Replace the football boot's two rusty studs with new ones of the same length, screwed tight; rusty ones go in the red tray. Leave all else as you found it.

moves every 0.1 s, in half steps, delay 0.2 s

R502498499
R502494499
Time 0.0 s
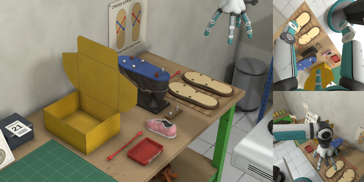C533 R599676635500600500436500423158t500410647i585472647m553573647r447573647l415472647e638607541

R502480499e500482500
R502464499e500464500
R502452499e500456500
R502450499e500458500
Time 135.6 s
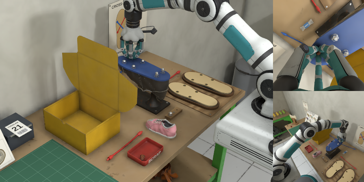C533 R503725668500600500439500421010t500486646i512496647m508510646r493511646l487496647e573635599

R502496499501396502500
R503496501500396500500
R502496499500398500500
R502494499500428500500
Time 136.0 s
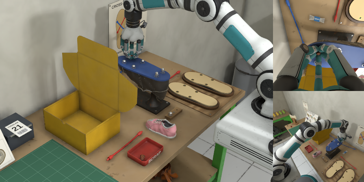C533 R503725668500600500514500401010t500486646i512495647m508510646r493511646l487496647e573635599

R502490499501470502500
R502492499t500512493m490488491r507485491l520504488
R504496500500500500500
hold
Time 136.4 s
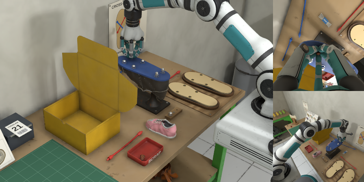C533 R503724668500600500554500416010t500486646i511495647m508510646r493511646l487496647e573635599

hold
R502484499
R504470495
R515458478500502500500
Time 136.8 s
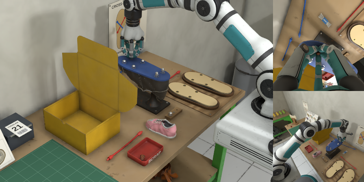C533 R503724668500600500554500416010t500486646i511495647m507510646r492510646l486495647e573635599

R528456456500504500500
R542470432500506500500
R553490415500508500500
R556498408500508500500t499513492m491488491r507485490l521505487
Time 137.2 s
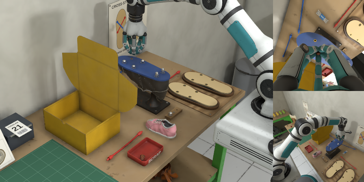C533 R507716662500600500552500415010t500486646i511495647m507510646r492510646l486495647e577627594

R556498408498508501500
R558498407497508499500
R558498407499508498500
R555498407499508498500
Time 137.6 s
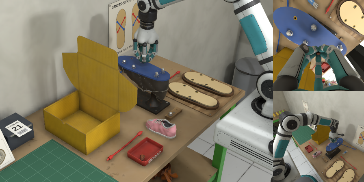C533 R519715642499600500546501411010t500486646i511495647m507510646r492510646l487495647e587610581

R555498407499508498500
R552500406498506501500
R550506405498508501500
R541514401499508498500
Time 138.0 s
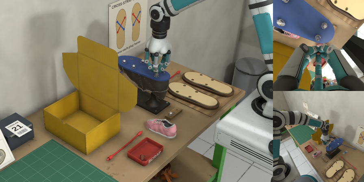C533 R531715621500600501541501409010t500486646i511495647m507510646r492510646l487495647e598600568

R529522401499508498500
R513530401497508499500
R502538402498508501500
R487548408498506501500t499513492i483505489m491489492r506484490
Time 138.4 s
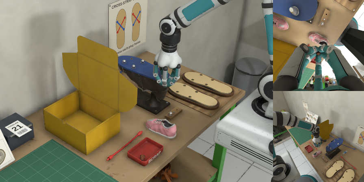C533 R538720599500600501535501406010t500486646i511495647m507510646r492510646l487495647e607595558

R477554414498506501500
R466558420498506501500
R459558424498506501500
R459556431
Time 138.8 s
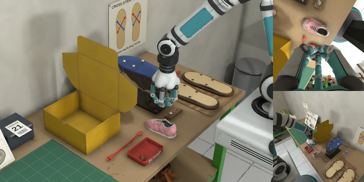C533 R535731579500600501530501405010t500486646i511496646m507510646r492510646l487495647e604595554

R461552439498504501500
R468542451
R476532461498502501500
R485522474
